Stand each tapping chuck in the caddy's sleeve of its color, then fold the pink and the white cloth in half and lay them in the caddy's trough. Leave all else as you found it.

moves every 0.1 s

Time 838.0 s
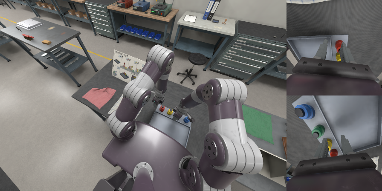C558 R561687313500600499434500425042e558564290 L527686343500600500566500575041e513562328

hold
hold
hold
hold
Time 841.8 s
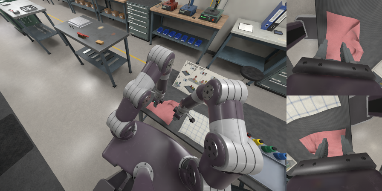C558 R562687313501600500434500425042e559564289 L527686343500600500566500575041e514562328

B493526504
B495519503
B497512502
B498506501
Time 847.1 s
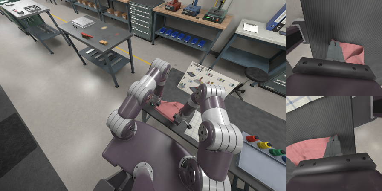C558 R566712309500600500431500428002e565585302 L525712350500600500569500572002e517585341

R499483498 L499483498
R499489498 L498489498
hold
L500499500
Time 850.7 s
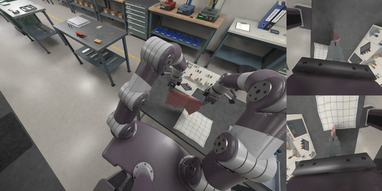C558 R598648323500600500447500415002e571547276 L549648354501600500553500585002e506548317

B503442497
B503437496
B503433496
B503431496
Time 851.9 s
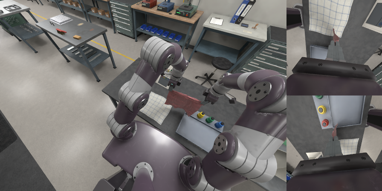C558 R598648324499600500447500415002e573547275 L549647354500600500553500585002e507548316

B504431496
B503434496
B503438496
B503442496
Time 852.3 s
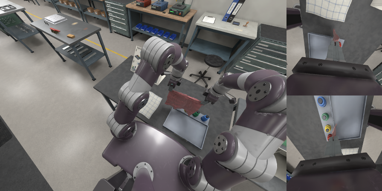C558 R598648324499600500447500415002e570547276 L549648354500600500553500585002e504548318

B503447497
B502453497
B502459498
B502465498
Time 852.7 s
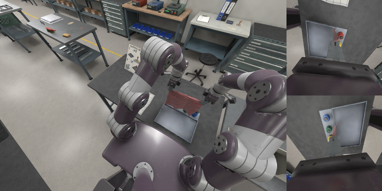C558 R597648324499600500447500415002e571547276 L549648354500600500553500585002e505548317

B501471498
B501478498
B501484499
B501491500
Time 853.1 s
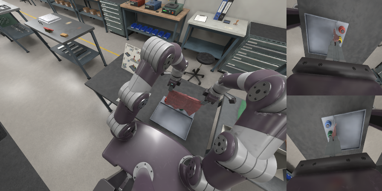C558 R597648324499600500447500415002e572547276 L549647354500600500553500585002e506548317

hold
hold
hold
hold
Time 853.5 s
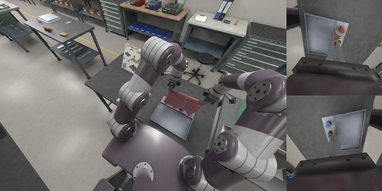C558 R598648324500600500447500415002e574547274 L549648354501600500553500585002e508548316

hold
hold
R500499499500500500500 L500499499500500500500
Re499506498 Le498506498
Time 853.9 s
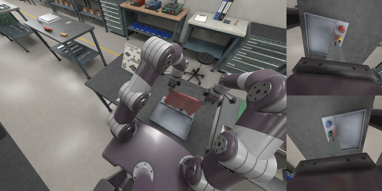C558 R598648324499600500447500415002e573547275 L549647354501600500553500585002e507548316

R499504497500499499500 L497504495500499500500
R499512494500497499500 L494512489500497501500
R499519488500495499500 L492518481501495501500
R497526483500495500500 L489525475501495501500
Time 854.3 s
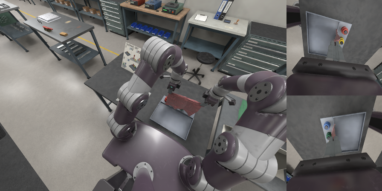C558 R598650321500600500451500413002e574547274 L548650350500600500550500587002e508547314

R493527477500496499500 L487525471500496500500
R488525473 L484524470
R485524470 L482524469
R484525470 L482525469
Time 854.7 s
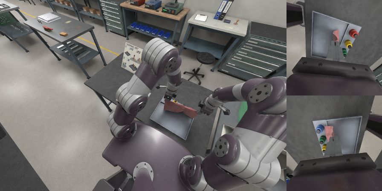C558 R593661310500600500454500411002e574547274 L542661337501600500547500588002e509547312

R485528469 L482527469500500501500
R485530469 L483529470
R485531469 L482530470
R485531469 L482530469
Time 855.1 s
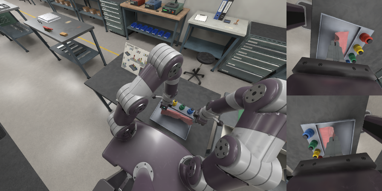C558 R586674298500600500454500411002e574550275 L535673325500600500547500588002e513550311

R484531469 L481530469
R485531469 L482530469
R491530483 L489529483
R501528502 L498528502
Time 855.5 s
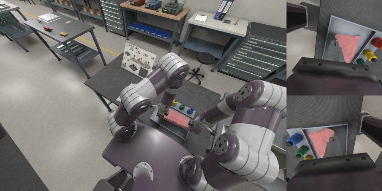C558 R582685289500600500454500411002e578558281 L531684317500600500547500588002e521558311

R511524520 L507525520
R516521531 L513522531
R516522531 L514522532
R514525526 L511525526
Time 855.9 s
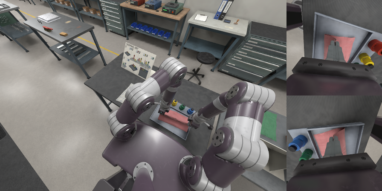C558 R587694299500600499454499411002e581568288 L536694326500600500547500588002e524568318

R510527519 L508527520
R508526515 L506527515
R507524512 L504524512
R506520509501500500536 L503520511500500500536
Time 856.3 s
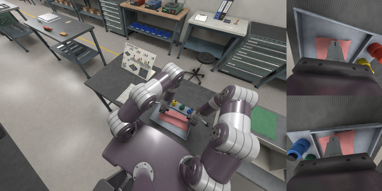C558 R591706307500600500454500411005e584579294 L540706334500600500547500588002e528579324

R504513507 L502513508
R502506505500500499500 L501506506
L500501502
hold
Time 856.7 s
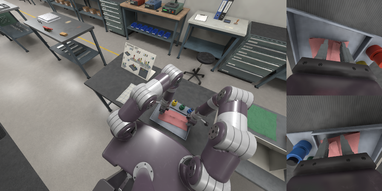C558 R592709309500600500454500411038e585583295 L540709336500600499547501588038e528583326

hold
L500499500
R500499500
hold
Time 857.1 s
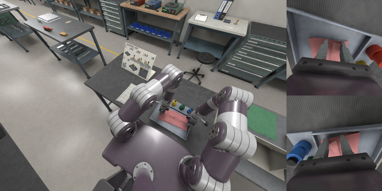C558 R592709309500600500454500411038e585583295 L541709336500600500547501588038e528583326

hold
R502498506 L502498505
R505497512 L505497511
R507495515 L507497516
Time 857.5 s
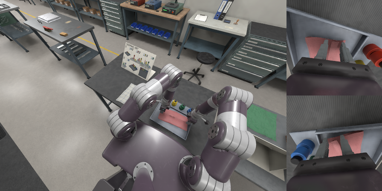C558 R594708312500600500454500411038e585583296 L542708339500600499547501588038e528583327

R507491515 L507494515
R504478510 L505483510
R499466506 L500471505
R482462502502504499500 L489464501501504500500
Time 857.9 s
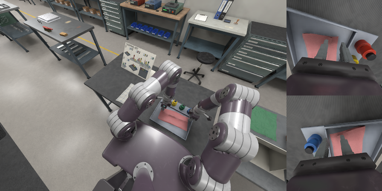C558 R594699316500600500453500412038e583578294 L543700343500600500547500588038e525578327

R461471496500508500500 L476465499500509500500
R449478494500510500500 L466470499500513500500
R446483495500510500500 L461477499500514500500
R446486494500510501500 L467484499500512500500
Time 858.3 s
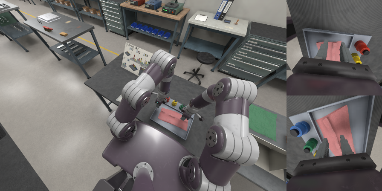C558 R575690314501600500441501419038e571567293 L531688343501600500562499579038e516566327

R450487494500510501500 L476489498500509501500
R460490494500508501500 L488494498500505501500
R472493495500505501500
R485496497 L500499499
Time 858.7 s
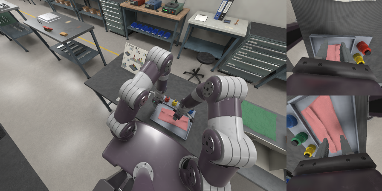C558 R561687313501600500434501425038e559563292 L526686343500600500567500575038e512562327

hold
hold
hold
R508504497500500500496 L504503495500500500496
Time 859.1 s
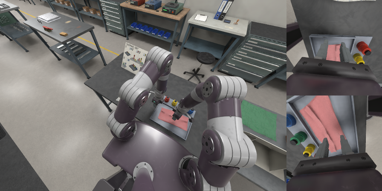C558 R560686313500600500434500425038e558562291 L526686343500600500567500575038e512562327

R518509495500500500484 L510508491500500500484
R530516492 L518516485
R540521491500500500488 L524521481500500500487
R546524489 L527523478
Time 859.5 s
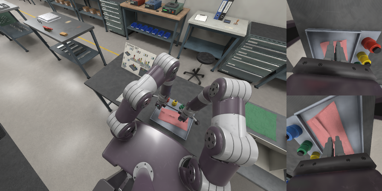C558 R571693310500600500434500425010e567567293 L533693338499600500567500575009e519568325

R545523490500500500497 L527523478
R535521491 L521520482
R524518493 L513518488
R512517496 L506517494
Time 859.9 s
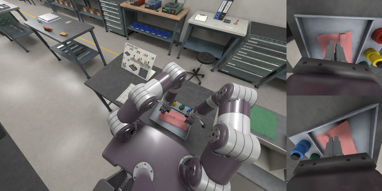C558 R586703307499600500434499425004e580576294 L541703330499600500567501575009e528576321

R504516499 L501517498500500499503
R501514503 L501514502500500499503
R502511506 L503511506500500500495
R505505511 L506505511
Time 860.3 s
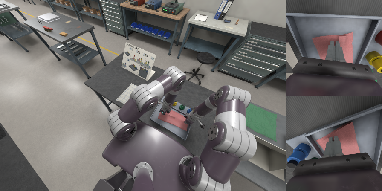C558 R588708308499600500434499425004e582582296 L543708331500600500567500575004e530582323

R507500514 L507501514
R508497516 L508497516
R508496516 L507496516
R507493514 L507493515
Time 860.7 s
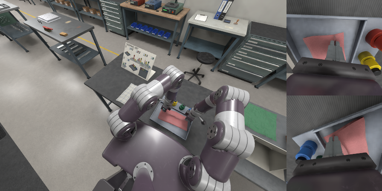C558 R591708315499600500434499425004e583583297 L547708339499600500567501575004e529584325

R506490512 L506490512
R504484508 L504484508
R502481503 L501481503
R500486500 L500487500
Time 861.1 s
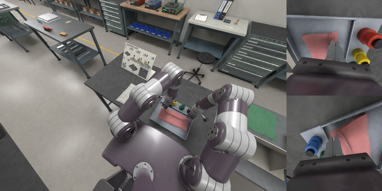C558 R593702318500600500434500425004e582580295 L548701341500600500567500575004e527580325

hold
hold
hold
L499499500
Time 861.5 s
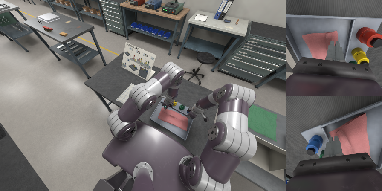C558 R593701318500600500434500425004e582579295 L548701341499600500567500575004e527579325

hold
R498498499 L498498499
hold
hold
hold
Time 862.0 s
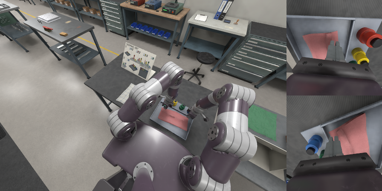C558 R593701318500600500434500425004e582578295 L548701342499600500567500575004e527579325

R498491499 L499491500
R495482499500500499509 L496481500500500500513
R483476497 L483474500
R468477494500501500515 L468474500500500500524
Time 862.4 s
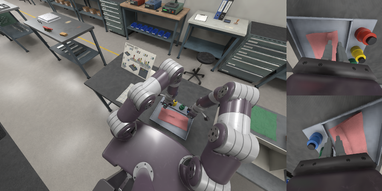C558 R590695318500600500434500425013e578573293 L545695342500600500567500574017e524573324

R455481492 L458478501
R449486491500500500511 L455483502500500500507
R449489491 L462488501
R452490491500500501505 L474491501
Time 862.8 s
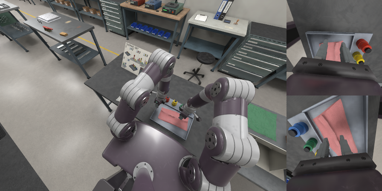C558 R572689315501600500433501426035e566565292 L530687343500600500567500574040e514564327

R463492492 L487495500
R474494494 L495498499
R486497497
hold
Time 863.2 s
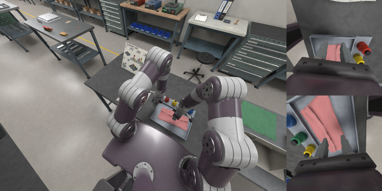C558 R560686313501600500433501426040e558562291 L526686343500600500567500574040e512562327

hold
hold
hold
hold
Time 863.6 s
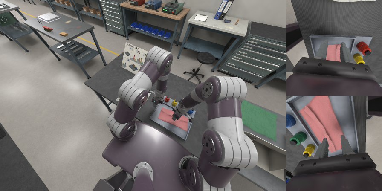C558 R560687313500600500433500426040e558563291 L526686343500600500567500574040e512562327

hold
L501499499
hold
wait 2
R506503497500500500495 L503504496500500500496
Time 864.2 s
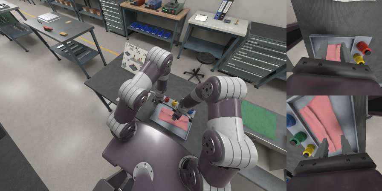C558 R560687313500600500433500426040e558563291 L526686343500600500567500574040e512562327

R515508495500500500485 L507508492500500500485
R526515492 L512514488
R534519490500500500488 L517519485500500499488
R540523488 L520523483
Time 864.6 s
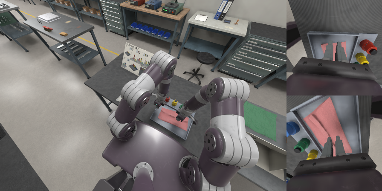C558 R569692310500600500433499426013e566567293 L531692339500600500567500575013e517567326

R542524487500500499494 L521524482500500500494
R539524487 L519523483
R532522489 L515521486
R520520493 L509520491
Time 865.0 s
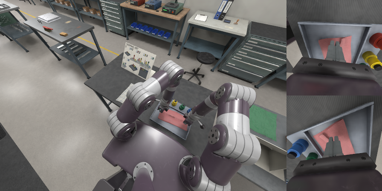C558 R584702305500600499433499426004e579576294 L538702332499600500567501575004e526576323

R509518498 L504518495
R502515500 L501514499
R500511501 L500511501
R500506502 L500507502
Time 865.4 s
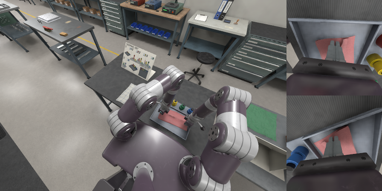C558 R587709305500600499433500426004e582583295 L540709331499600500567501575004e529583324

R502504504 L501504503
R503501506 L503501506
R505499509 L504500509
R505498511 L506499512
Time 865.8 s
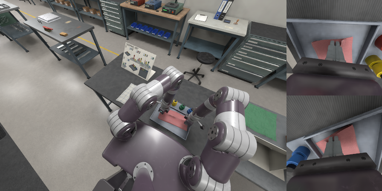C558 R588710308500600500433500426004e582584296 L541710334500600500567501575004e529584325

R506498512 L506498513
R507497514 L507497513
R507496513 L506497512
R506496513 L506496513
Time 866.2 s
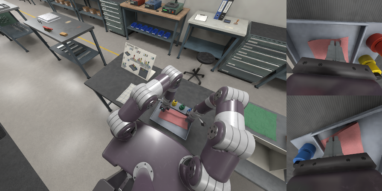C558 R591710312500600500433500426004e583585296 L544709339500600499567501575004e528585327

R506496512 L506496512
R505494510 L505494510
R504491507 L504492507
R502485505 L502485505
